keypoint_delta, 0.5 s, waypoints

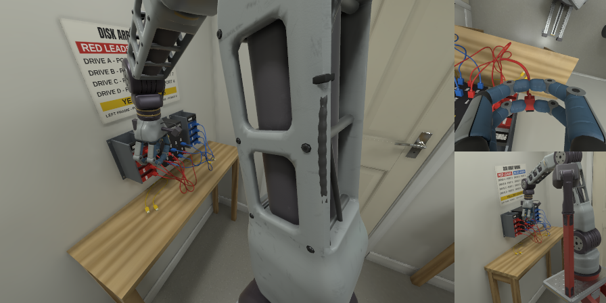R -230 295 432, -11 99 2, -18 0 -98, 0, tips 18 -7 131, 18 6 131, -18 13 130, -18 -15 131. Base. Camera 1414, 0 51 86, 100 0 0

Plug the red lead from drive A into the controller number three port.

R556498636507500503498500506t500518485i500474478m500474481r500528480 B500500500
